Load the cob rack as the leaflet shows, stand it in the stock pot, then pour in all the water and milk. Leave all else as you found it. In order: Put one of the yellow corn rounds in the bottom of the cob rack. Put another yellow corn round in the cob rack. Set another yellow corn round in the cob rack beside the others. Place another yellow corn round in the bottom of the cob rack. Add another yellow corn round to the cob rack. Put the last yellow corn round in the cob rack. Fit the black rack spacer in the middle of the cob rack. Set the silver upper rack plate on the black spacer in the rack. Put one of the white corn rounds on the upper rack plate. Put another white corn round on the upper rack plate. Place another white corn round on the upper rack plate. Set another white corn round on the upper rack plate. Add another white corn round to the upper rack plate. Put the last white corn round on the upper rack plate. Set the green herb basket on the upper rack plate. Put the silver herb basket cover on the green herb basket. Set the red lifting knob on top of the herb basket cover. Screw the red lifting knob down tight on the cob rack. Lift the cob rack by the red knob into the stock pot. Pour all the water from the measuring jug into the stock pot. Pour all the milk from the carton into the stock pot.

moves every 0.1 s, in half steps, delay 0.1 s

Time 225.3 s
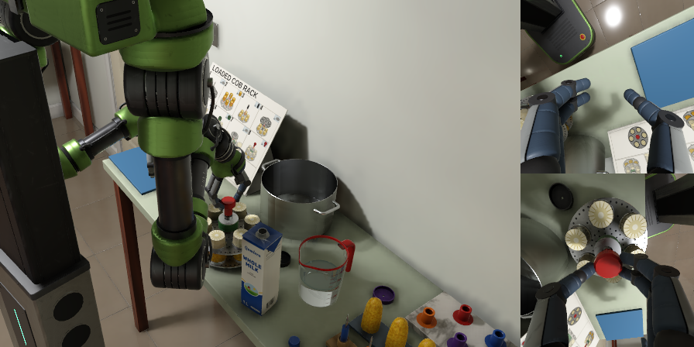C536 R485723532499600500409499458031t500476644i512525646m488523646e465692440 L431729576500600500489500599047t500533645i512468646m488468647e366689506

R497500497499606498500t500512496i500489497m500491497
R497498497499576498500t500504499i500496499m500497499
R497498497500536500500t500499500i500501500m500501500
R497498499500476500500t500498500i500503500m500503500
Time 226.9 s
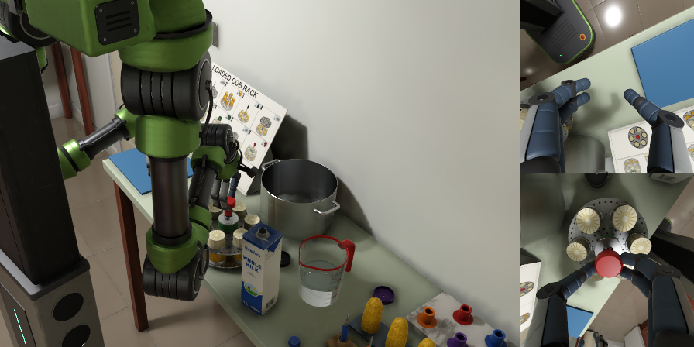C536 R485723532500600500461500408032t500476645i512526646m488524646e464691434 L431729576500600500489500599047t500533645i512468646m488468647e366689506

R501500497500572500500i500483495m500484495
R501500497500598500500m500485495
R501500497500608500500i500485496m500486496
R499500498500612500500t500516495
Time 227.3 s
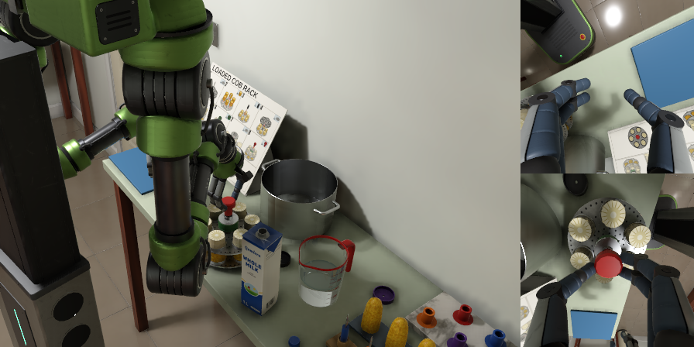C536 R485723532499600500428499431031t500476645i512525646m488523646e465692436 L431729576500600500489500599047t500533645i512468646m488468647e366689506

R499500498500612500500
R499500496499614498500m500487496
R497500497499606498500
R497500497499576498500
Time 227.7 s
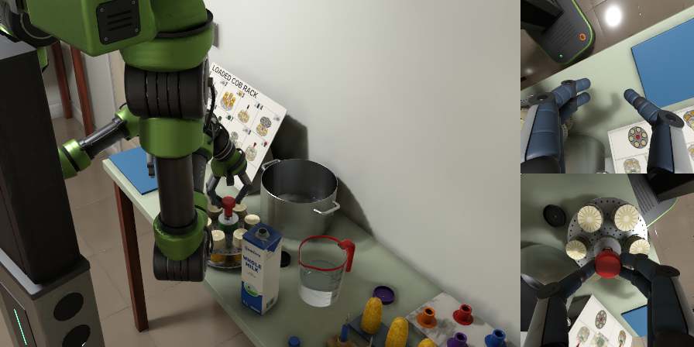C536 R485723532500600500400500490031t500476645i512525646m488522646e466692446 L431729576500600500489500599047t500533645i512468646m488468647e366689506

R497500497500540500500t500516495i500487496
Rm500488496
Rt500515495
hold
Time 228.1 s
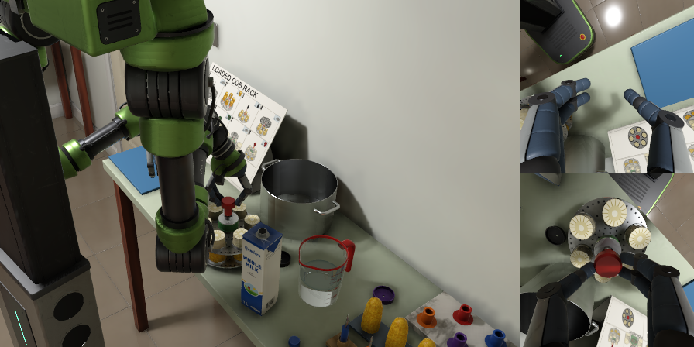C536 R486723531500600500401500516031t500476645i512525646m488522646e466692451 L431729576500600500489500599047t500533645i512468646m488468647e366689506

Rt500512497i500490498m500491498
Rt500504499i500497499m500497499
R497500497499492503500t500499500i500501500m500501500
R497500497499460503500t500498500i500502500m500502500
R497498497499424503500t500498500i500503500m500504500
R497498497501398502500t500497500i500504500m500504500
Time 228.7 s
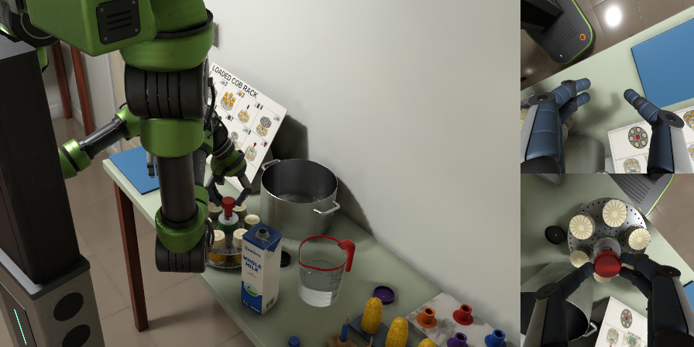C536 R485723531500600500401500511035t500473645i512526646m488524646e466692451 L431729576500600500489500599047t500533645i512468646m488468647e366689506

R499498498502388499500i500503500
R499498498502386499500t500498500m500502500
R500498500502388499500t500504500i500496500m500496500
R498498501503388501500
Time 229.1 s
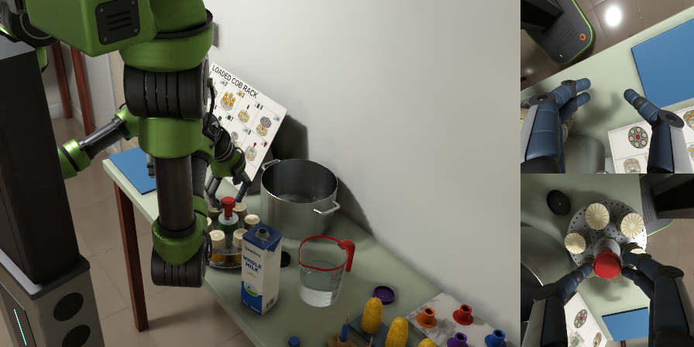C536 R485723531499600499413499450041t500470645i512530646m488527646e465692441 L431729576500600500489500599047t500533645i512468646m488468647e366689506

R500500500503394501500t500504500i500495500
R500500500503426501500t500499500i500495500m500497500
R499500498502462499500t500505499i500497499
R499500498t500514496i500490497m500490497
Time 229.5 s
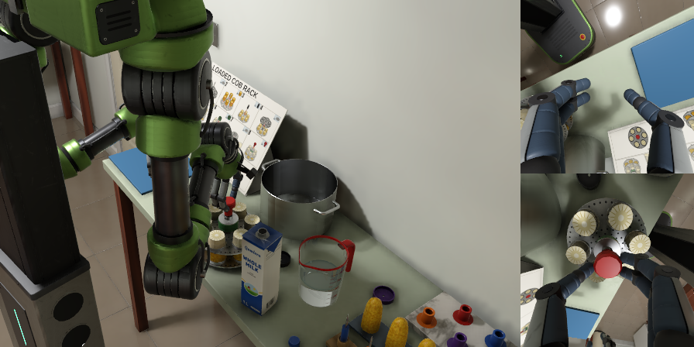C536 R485723531499600499457499410035t500473645i512526647m488524646e464692435 L431729576500600500489500599047t500533645i512468646m488468647e366689506

R501500497502506499500t500521492i500483495m500484495
R501500497500536500500t500521492i500483495m500484495
R501500497500570500500t500519493i500483495m500484495
R501500497499598498500
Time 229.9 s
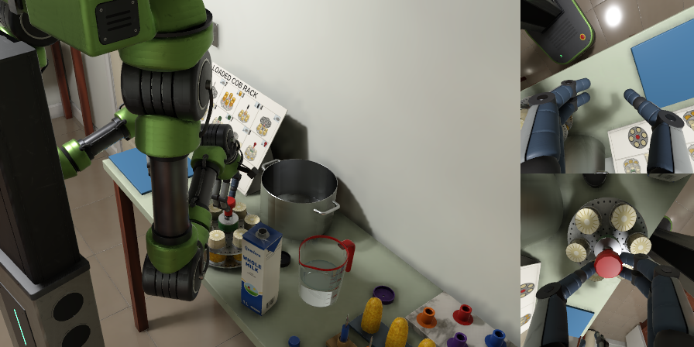C536 R485723532499600500457499410031t500476644i512525646m488523646e464692434 L431729576500600500489500599047t500533645i512468646m488468647e366689506

R501500497499610498500t500518494i500484495m500485495
R499500496499614498500
R499500496499614498500t500517494i500485496m500486496
R499500496499612498500
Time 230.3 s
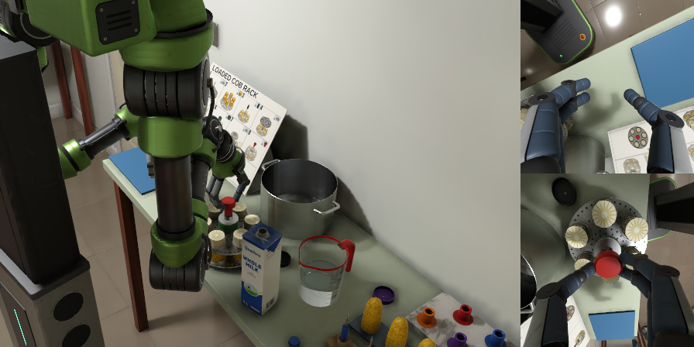C536 R485723532499600500413499450031t500476645i512525646m488522646e465692440 L431729576500600500489500599047t500533645i512468646m488468647e366689506

R499500496500606500500t500513496i500489497m500490497
R499498496500576500500t500505499i500496499m500497499
R497498497498536501500t500499500i500501500m500501500
R497498497498476501500t500498500i500502500m500502500
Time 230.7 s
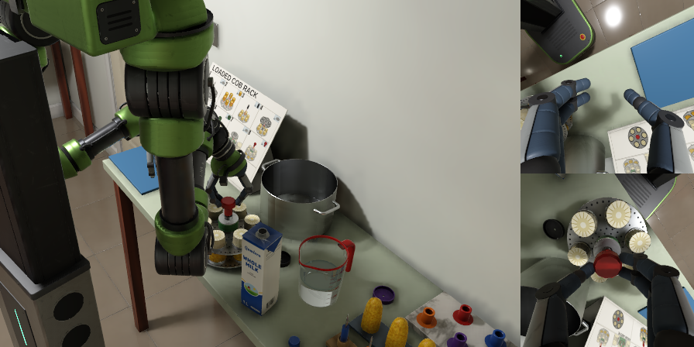C536 R485723531499600500400499509032t500475645i512525646m488522646e466692450 L431729576500600500489500599047t500533645i512468646m488468647e366689506

R497498497500430500500t500498500i500504500m500503500
R497498497500398500500t500497500i500504500m500504500
R499498498502390499500
R500498500502388499500
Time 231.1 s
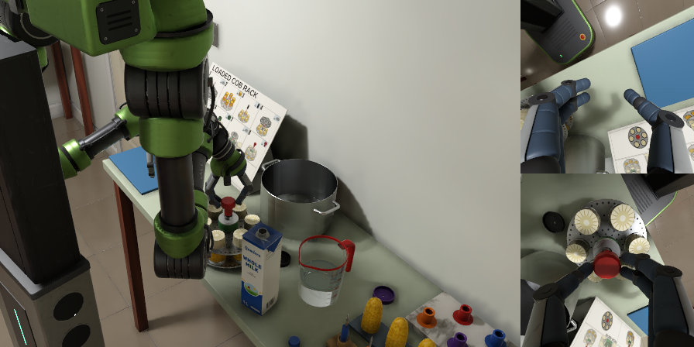C536 R485723531499600499402499482039t500471645i512528646m488526646e466692446 L431729576500600500489500599047t500533645i512468646m488468647e366689506

R500498500503388501500t500503500i500496500m500496500
R498498501503388501500
R500498500503394501500t500504500i500495500
R500500500502426499500t500504500i500496500m500498500
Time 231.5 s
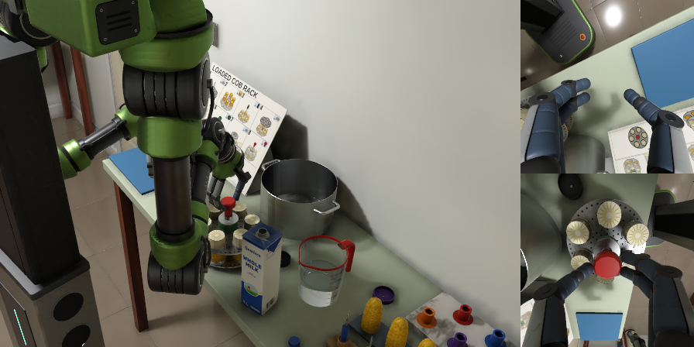C536 R485723531499600499434498425036t500472645i512527646m488524646e465692437 L431729576500600500489500599047t500533645i512468646m488468647e366689506

Rt500503500i500497500m500498500
Rt500511497i500490497m500490497
R501502497500504500500t500518493i500483495m500484495
R501502497500536500500t500519492i500482494m500483494
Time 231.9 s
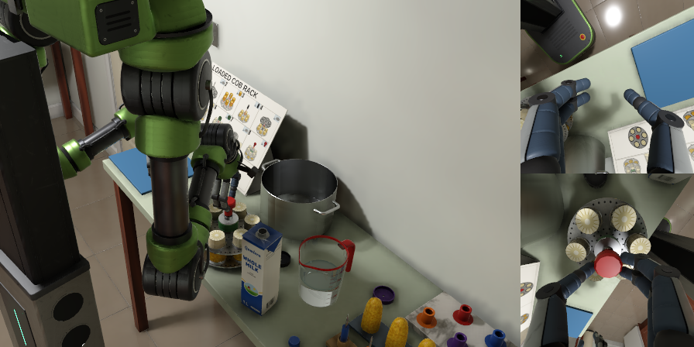C536 R485723532500600499461499408033t500475645i512526647m488523646e464692434 L431729576500600500489500599047t500533645i512468646m488468647e366689506

R501500497500570500500i500482495m500483495
R501500497500598500500t500518494
R501500497499610498500
R501500497499612498500
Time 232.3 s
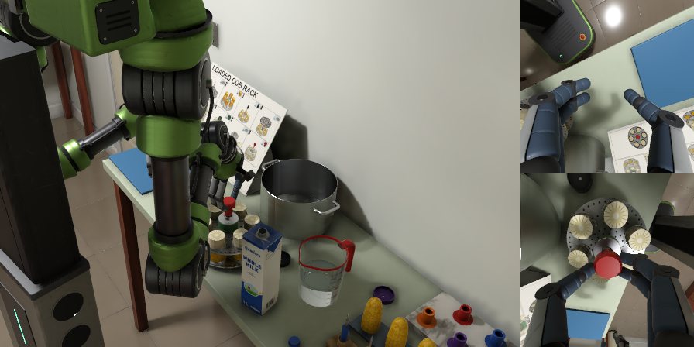C536 R485723531499600499434499424031t500475644i512524646m488522646e465692436 L431729576500600500489500599047t500533645i512468646m488468647e366689506

R499500498499614498500i500484495m500485495
R499500496499612498500
R499500496499606498500t500514496i500488497m500489497
R499500496499576498500t500505499i500496499m500496499
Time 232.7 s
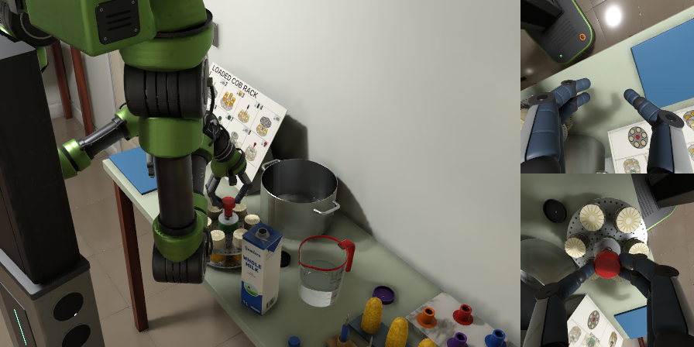C536 R485723532499600500402499481031t500475644i512524646m488522646e466692446 L431729576500600500489500599047t500533645i512468646m488468647e366689506

R497500497500536500500t500499500i500501500m500501500
R497498497500478500500t500498500i500502500m500502500
R497498497500430500500t500498500i500503500m500503500
R499498498500398500500t500497500i500504500m500504500
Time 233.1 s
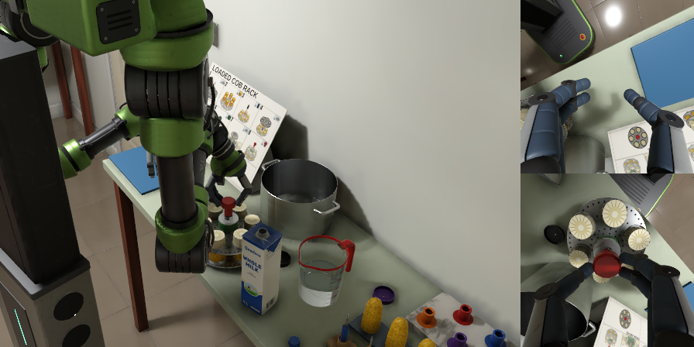C536 R485723531500600500401500510035t500472645i512525646m488523646e466692450 L431729576500600500489500599047t500533645i512468646m488468647e366689506

R499498498500388500500
R500498500503386501500
R500498500503388501500t500503500i500496500m500497500
R500498500503388501500
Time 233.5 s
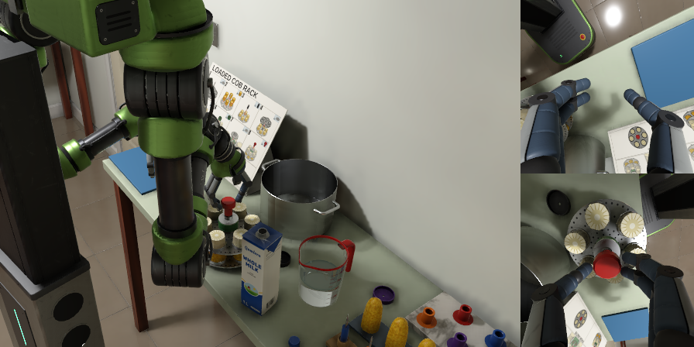C536 R485723531499600499413499450041t500470645i512529646m488527646e465692441 L431729576500600500489500599047t500533645i512468646m488468647e366689506

R499498498502394499500t500504500i500495500m500496500
R499500498504426499500t500504500i500496500
Rt500499501i500499500m500500501
Rt500507498i500493498m500494498
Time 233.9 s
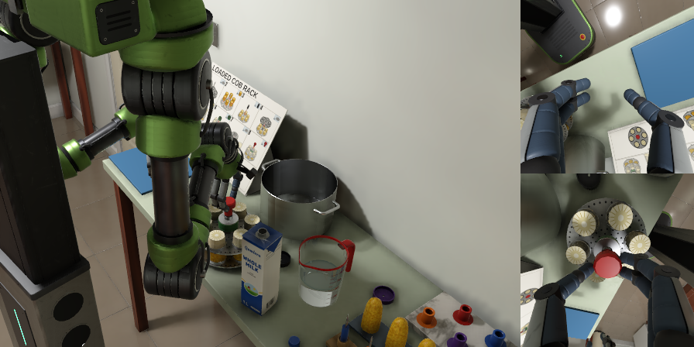C536 R485723531499600499457499410034t500473645i512526647m488524646e464692434 L431729576500600500489500599047t500533645i512468646m488468647e366689506

R500502500500506500500t500516495i500486496m500487496
R502502499498536501500t500521492i500482494m500483494
R502500499498570501500t500519493m500484495
R501500497500598500500t500519493i500482495m500483495
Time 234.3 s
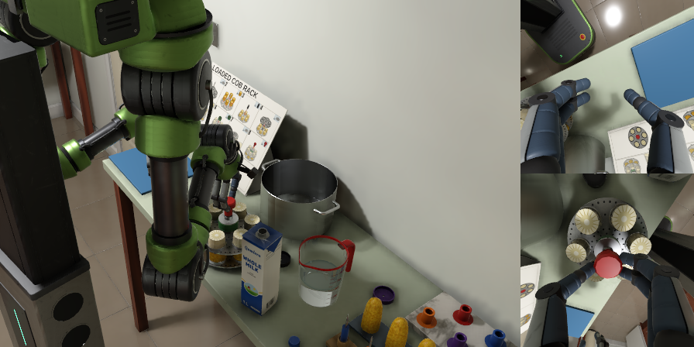C536 R485723531499600500456499410031t500476644i512525646m488523646e464692434 L431729576500600500489500599047t500533645i512468646m488468647e366689506

R499500498499610498500m500484495
R499500498499612498500
R499500498499612498500t500518494i500483495
R499500496499612498500i500484495m500485496
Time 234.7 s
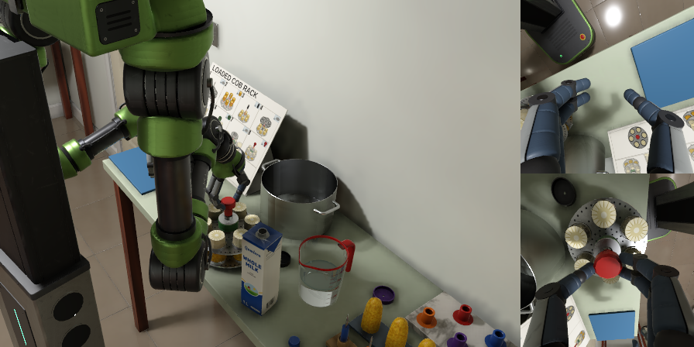C536 R485724532499600499413499450031t500475644i512524646m488522646e465692440 L431729576500600500489500599047t500533645i512468646m488468647e366689506

R499500496499606498500
R497500497499576498500t500518494m500486496
R497500497500540500500
Rt500517495i500485496
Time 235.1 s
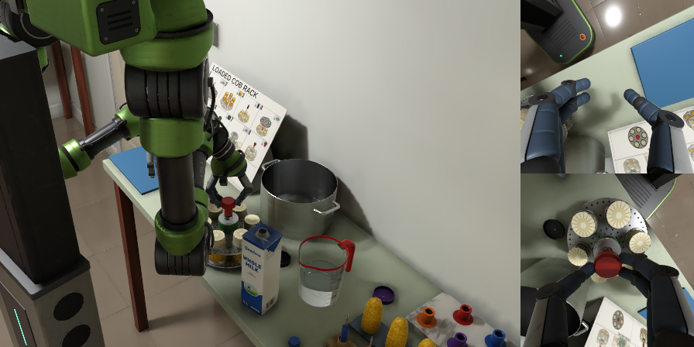C536 R485724531500600500400500509031t500475644i512524646m488522646e466692450 L431729576500600500489500599047t500533645i512468646m488468647e366689506

hold
Rt500517495i500486496m500487496
Rt500513496i500489497m500490497
R497500497498500501500t500504499i500496499m500497499
R499500496498496501500t500499500i500501500m500501500
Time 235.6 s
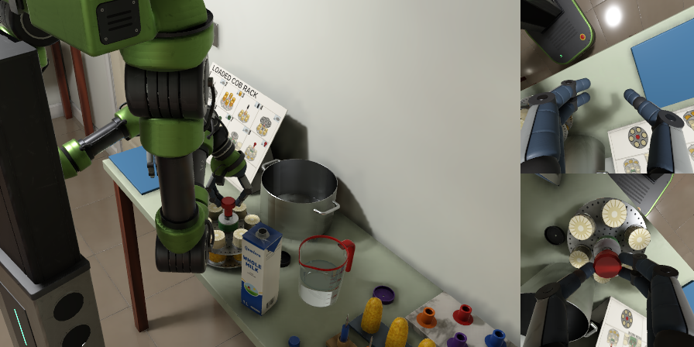C536 R485723531500600500401500515031t500475645i512524646m488522646e466692451 L431729576500600500489500599047t500533645i512468646m488468647e366689506

R499498496500464500500t500498500i500502500m500502500
R499498496501426502500t500498500i500504500m500503500
R499498496501398502500t500497500i500504500m500504500
R499498498500388500500t500497500
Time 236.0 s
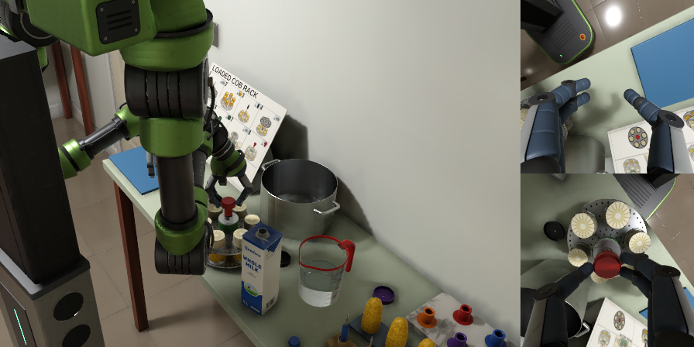C536 R485723531500600499400499498036t500472645i512526646m488524646e466692449 L431729576500600500489500599047t500533645i512468646m488468647e366689506

R500498500502388499500t500498500i500502500m500503500
R500498500502388499500t500503500i500496500m500496500
R500498500503388501500i500495500
R500498500503394501500t500504500i500495500
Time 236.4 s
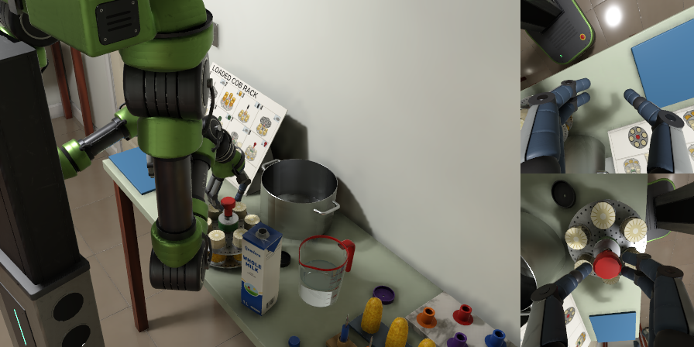C536 R485723531500600498422499437041t500470645i512529647m488527646e465692439 L431729576500600500489500599047t500533645i512468646m488468647e366689506

R500498500503426501500t500504500i500496500m500501500
Rt500499501i500499500m500499500
R499500498t500507498i500492498m500493498
R499502498502504499500t500516495i500486496m500486496
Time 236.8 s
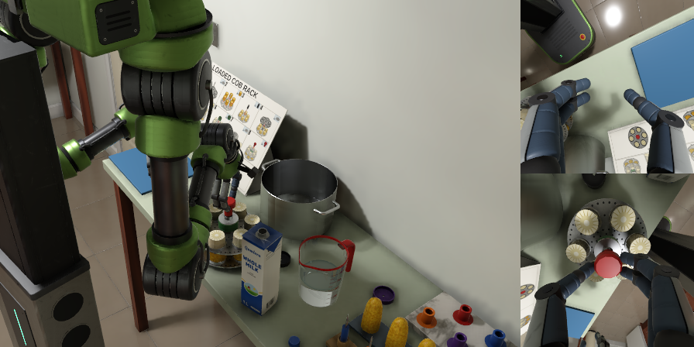C536 R485723531500600499460499408035t500473645i512526647m488525647e464692434 L431729576500600500489500599047t500533645i512468646m488468647e366689506

R499502498500536500500t500521492i500482494m500482494
R501500497500570500500t500519493
R501500497499598498500t500519493i500483495m500483495
R501500497499610498500m500484495
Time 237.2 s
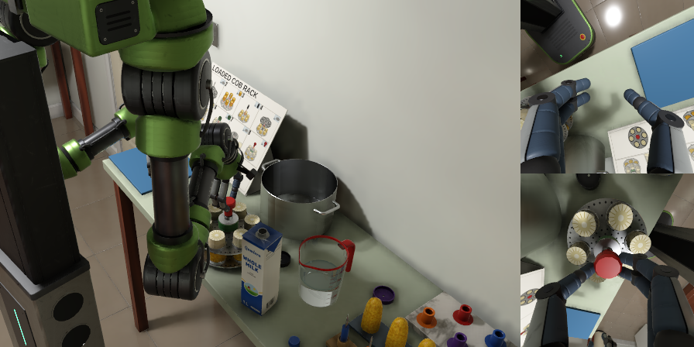C536 R485723531499600499446499416031t500475644i512524646m488523646e464692435 L431729576500600500489500599047t500533645i512468646m488468647e366689506

R499500498499612498500i500484495
R499500498499614498500t500518494
R499500498499612498500
R499500498499606498500t500513496i500488497m500489497
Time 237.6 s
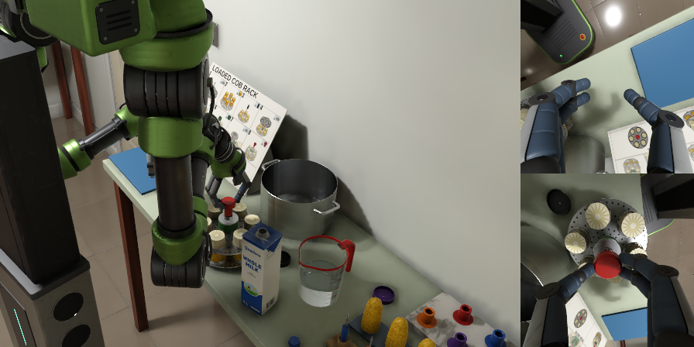C536 R485723531499600499406499465031t500475644i512524646m488522646e466692443 L431729576500600500489500599047t500533645i512468646m488468647e366689506

R499500498499576498500t500505499i500496499m500496499
R499500498500536500500t500499500i500501500m500501500
R499498498500476500500t500498500i500502500m500502500
R499498498501430502500t500497500i500503500m500503500
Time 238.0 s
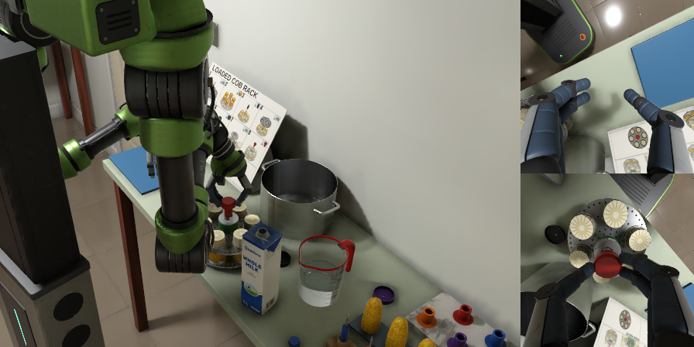C536 R485723531500600500401500514033t500474645i512525646m488523646e466692451 L431729576500600500489500599047t500533645i512468646m488468647e366689506

R499498496500400500500t500497500i500504500m500504500
R499498498500390500500i500503500
R497498499502386499500m500504500
R498498501503386501500t500503501i500496500m500496501
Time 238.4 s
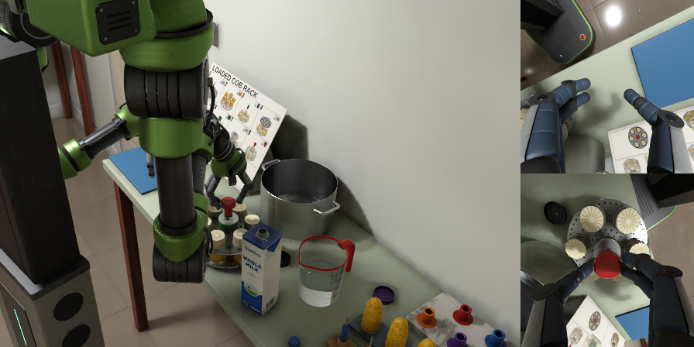C536 R485723531499600499406499466040t500470645i512529646m488527646e466692443 L431729576500600500489500599047t500533645i512468646m488468647e366689506

R497498499503388501500i500495500m500496501
R499498498503394501500t500504500i500495500m500495500
R499500498502426499500t500502500i500499500m500499500
Rt500509497i500494498m500493498
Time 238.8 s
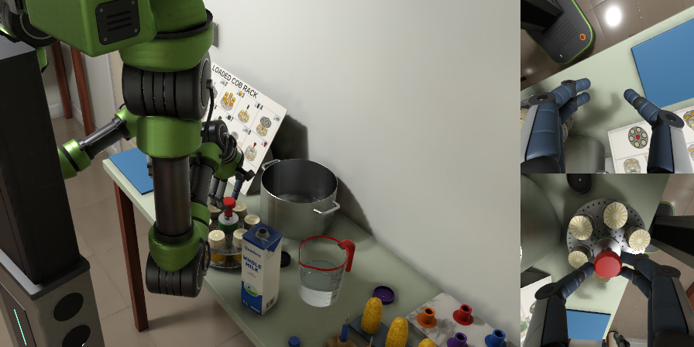C536 R485723531499600498446498416035t500473646i512526647m488525647e464692435 L431729576500600500489500599047t500533645i512468646m488468647e366689506

Rt500517494i500487496m500487496
R500500500500506500500t500520492i500483494m500483494
R501500497500536500500t500519493i500484495
R501500497500570500500i500483496
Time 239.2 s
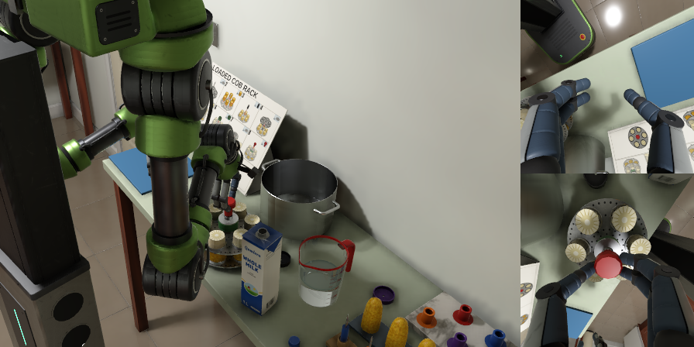C536 R485724531500600499460499408031t500476644i512525646m488523646e464692434 L431729576500600500489500599047t500533645i512468646m488468647e366689506

R501500497500598500500i500483495
R501500497499610498500m500484495
R499500498499612498500
R499500498499612498500
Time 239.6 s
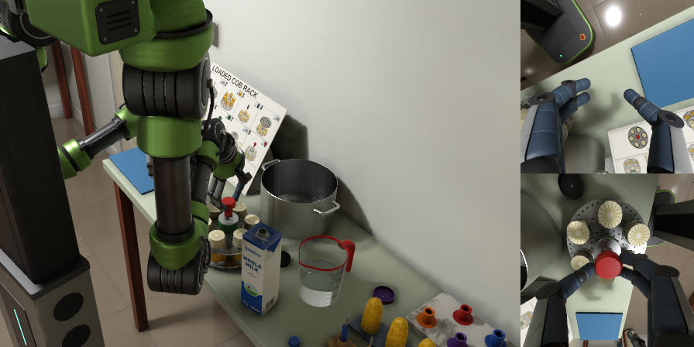C536 R485724531499600499423498437031t500476644i512524646m488523646e465692438 L431729576500600500489500599047t500533645i512468646m488468647e366689506

R499500498501612497500
R499500496499608498500t500514496i500488497m500488497
R499500498499578498500t500505499i500496499m500496499
R497498499499536498500t500499500i500501500m500501500
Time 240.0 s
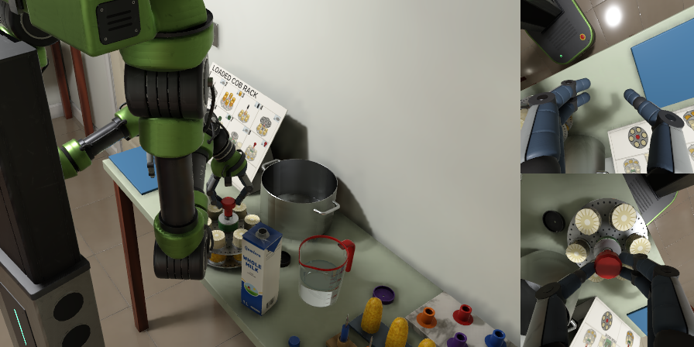C536 R485724531499600500400499497031t500476644i512524646m488523646e466692448 L431729576500600500489500599047t500533645i512468646m488468647e366689506

R497498499500476500500t500498500i500502500m500502500
R497498499500428500500t500497500i500503500m500503500
R499498498501398502500t500497500i500503500m500504500
R499498498500390500500i500503500m500503500
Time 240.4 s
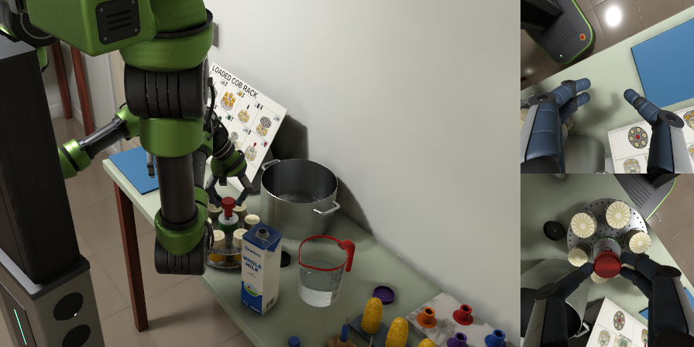C536 R485724531499600499400499498037t500472645i512527646m488525646e466692449 L431729576500600500489500599047t500533645i512468646m488468647e366689506

R499498498502388499500m500503500
R499498498502388499500t500503500i500496500m500496500
R499498498503388501500t500504501
R500498500503394501500
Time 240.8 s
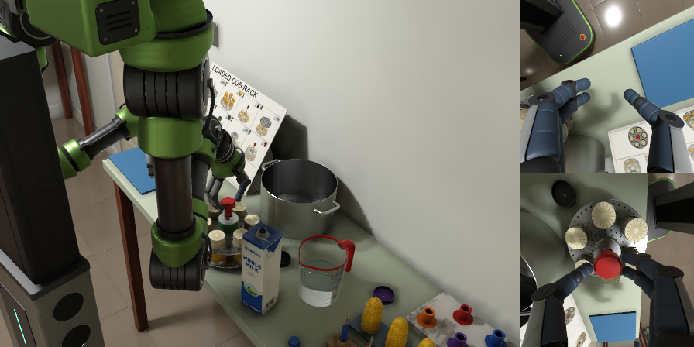C536 R485724531500600499422499437040t500471645i512528646m488528646e465692439 L431729576500600500489500599047t500533645i512468646m488468647e366689506

R500500500503426501500t500504500i500496500m500500501
Rt500504499m500497500
Rt500512496i500490497m500489497
R499500498500504500500t500519493i500483495m500483494
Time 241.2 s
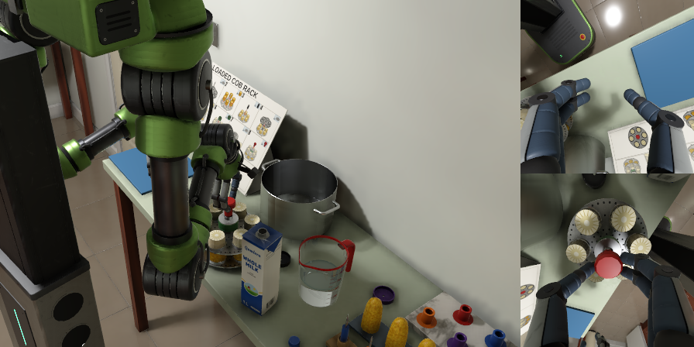C536 R485724531499600499460499408034t500474645i512526647m488525647e464692434 L431729576500600500489500599047t500533645i512468646m488468647e366689506

R499500498500536500500
R501500497499570498500m500484495
R501500497499598498500
R501500497499610498500t500517494m500485496
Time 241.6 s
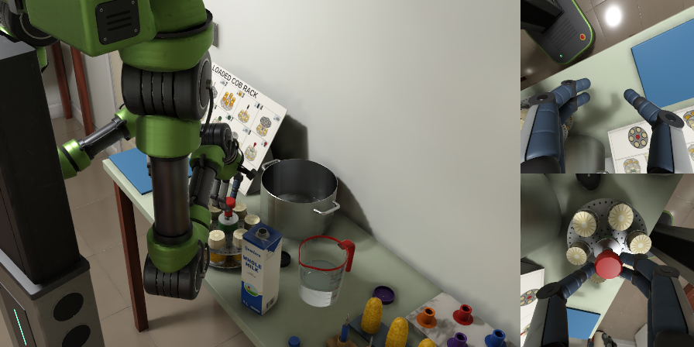C536 R485724531499600499446499416031t500476645i512525646m488523646e464692435 L431729576500600500489500599047t500533645i512468646m488468647e366689506

R499500498499612498500i500485496
R499500498499612498500m500486496
R499500498499612498500
R499500498499608498500
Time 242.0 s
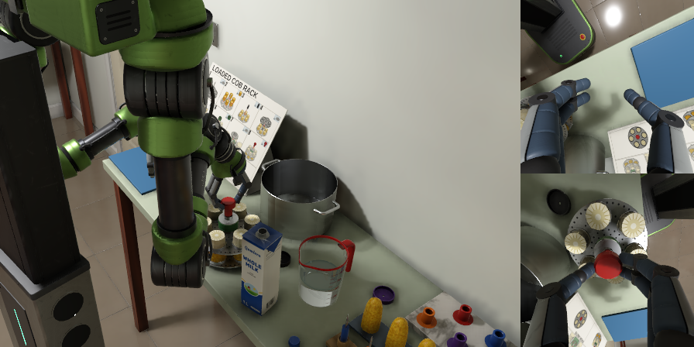C536 R485724531499600499406499465031t500476645i512524646m488523646e466692443 L431729576500600500489500599047t500533645i512468646m488468647e366689506

R499500498499576498500t500516495i500486496
R497500499500540500500
R497500499500512500500
Rm500487496
